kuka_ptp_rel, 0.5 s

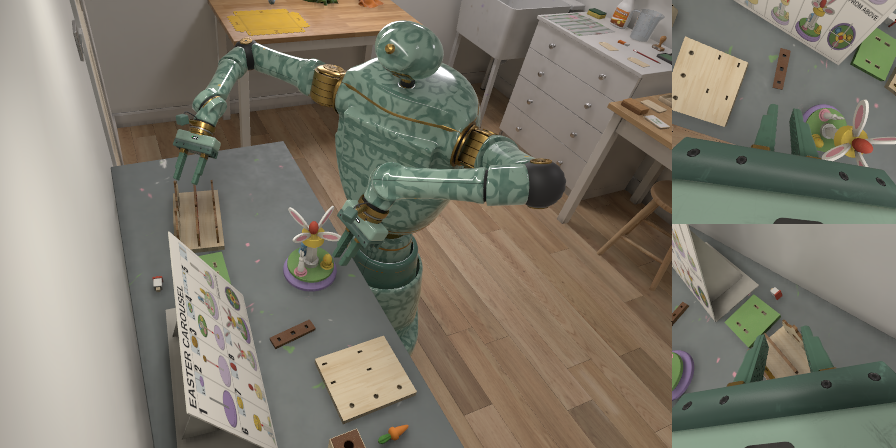R joints 112 94 -109 122 -116 41 5, 506 -391 188, 72 26 -65, 33 -94 -1, 43. L joints 132 38 -117 121 -112 67 45, 495 113 224, 39 -19 -90, -36 -93 4, 17. Torso joints 281. Base. Camera 1162 489 1023, -63 -38 -68, -59 80 10

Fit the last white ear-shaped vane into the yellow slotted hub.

R: PTP_REL {A1 0.03, A2 0.02, A3 0.04, A4 -0.02, A5 0.09, A6 0.04, A7 -0.10}
L: PTP_REL {A1 -7.00, A2 17.33, A3 -4.50, A4 -5.00, A5 -1.44, A6 -24.15, A7 -21.13}
